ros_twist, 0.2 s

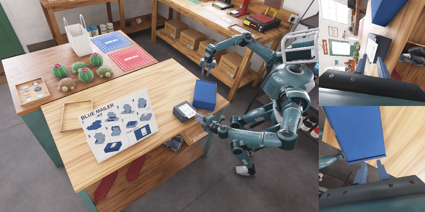R 564 -75 146, -1 1 -100, 100 1 -1, 29. L 576 338 97, 70 -64 -31, -23 21 -95, 30. Base. Camera 670 1214 1054, 13 -68 -72, -97 -22 4

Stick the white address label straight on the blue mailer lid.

right_twist: {linear: {x: 0.000, y: 0.000, z: 0.000}, angular: {x: 0.00, y: 0.00, z: 0.00}}
right_gripper: {position: 0.029}
left_twist: {linear: {x: 0.010, y: -0.008, z: -0.007}, angular: {x: -0.03, y: -0.02, z: 0.00}}
left_gripper: {position: 0.030}
cmd_vel: {linear: {x: 0.000, y: 0.000}, angular: {z: 0.00}}
